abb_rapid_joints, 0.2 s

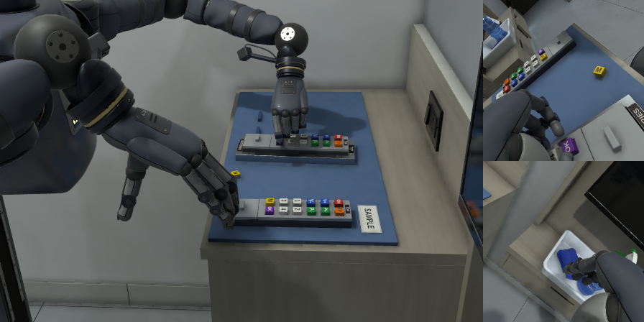R joints 102 104 -63 144 -85 87 -139, 319 -347 260, 0 0 -100, 100 0 0, 96, tips 15 -12 123, 21 106 124, 4 106 125, -13 107 122, -28 104 102. L joints 84 63 -97 94 125 -65 -78, 475 262 46, 0 -3 -100, 12 99 -3, 10, tips 18 -29 106, 18 -64 108, 7 -44 66, -10 -41 57, -22 -40 52. Torso joints 611. Base. Camera 403 -959 643, -1 89 -47, 100 0 -3
T_ROB_R: MoveAbsJ [101.8,104.1,-63.2,143.6,-84.7,86.6,-139.2], vmax, fine, tool0;
T_ROB_R: g_MoveTo 96.0;
T_ROB_R: Set_thumb [15.0,-12.1,123.1];
T_ROB_R: Set_index [21.1,105.7,124.2];
T_ROB_R: Set_middle [4.0,106.3,125.3];
T_ROB_R: Set_ring [-12.5,106.7,121.6];
T_ROB_R: Set_little [-28.1,104.4,102.2];
T_ROB_L: MoveAbsJ [83.6,63.4,-96.6,94.3,125.1,-65.2,-78.1], vmax, fine, tool0;
T_ROB_L: g_MoveTo 9.7;
T_ROB_L: Set_thumb [17.8,-29.1,106.1];
T_ROB_L: Set_index [18.0,-64.1,108.0];
T_ROB_L: Set_middle [6.7,-43.5,66.1];
T_ROB_L: Set_ring [-9.9,-41.1,57.5];
T_ROB_L: Set_little [-21.7,-40.1,52.2];
Set_torso [611.0];
Set_base [0.0,0.0,0.0];

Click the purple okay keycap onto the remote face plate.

T_ROB_L: MoveAbsJ [83.6,63.4,-96.5,94.3,125.1,-65.3,-78.0], vmax, fine, tool0;
T_ROB_L: g_MoveTo 9.3;
T_ROB_L: Set_thumb [17.8,-29.3,106.1];
T_ROB_L: Set_index [18.0,-64.3,108.0];
T_ROB_L: Set_middle [6.7,-43.5,72.1];
T_ROB_L: Set_ring [-9.9,-40.1,64.5];
T_ROB_L: Set_little [-21.8,-39.3,56.1];
